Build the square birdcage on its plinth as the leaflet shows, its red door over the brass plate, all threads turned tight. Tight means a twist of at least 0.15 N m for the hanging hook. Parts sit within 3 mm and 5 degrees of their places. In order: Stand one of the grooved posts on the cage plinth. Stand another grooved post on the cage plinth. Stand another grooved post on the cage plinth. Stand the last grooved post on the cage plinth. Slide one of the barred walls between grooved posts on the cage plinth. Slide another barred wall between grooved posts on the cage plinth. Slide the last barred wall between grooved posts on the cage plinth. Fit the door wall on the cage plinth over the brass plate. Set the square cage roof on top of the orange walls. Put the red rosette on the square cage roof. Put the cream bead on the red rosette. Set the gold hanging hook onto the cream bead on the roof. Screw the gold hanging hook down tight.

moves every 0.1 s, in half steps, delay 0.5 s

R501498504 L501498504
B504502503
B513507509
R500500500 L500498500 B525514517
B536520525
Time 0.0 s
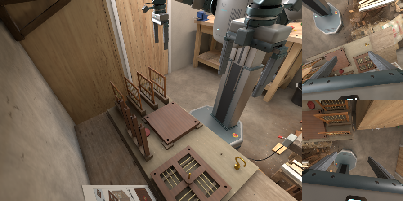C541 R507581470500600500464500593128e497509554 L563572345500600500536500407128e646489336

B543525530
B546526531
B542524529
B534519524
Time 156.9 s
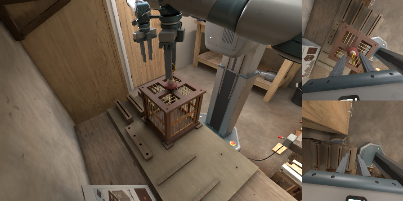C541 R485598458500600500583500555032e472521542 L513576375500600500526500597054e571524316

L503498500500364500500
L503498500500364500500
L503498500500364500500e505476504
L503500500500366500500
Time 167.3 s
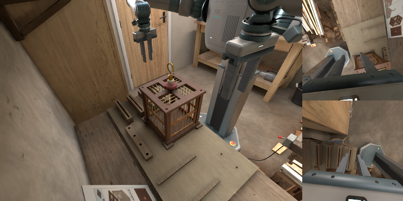C541 R485598458500600500583500555032e472521542 L560578340500600500409500458060e632523298

hold
hold
hold
hold
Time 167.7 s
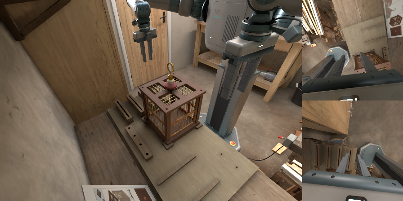C541 R485598458500600500583500555032e472521542 L560578341500600500409500458060e632523298

hold
hold
hold
hold
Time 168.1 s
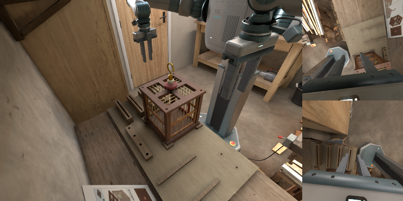C541 R485598458500600500583500555032e472521542 L560578341500600500409500458060e632523298

done
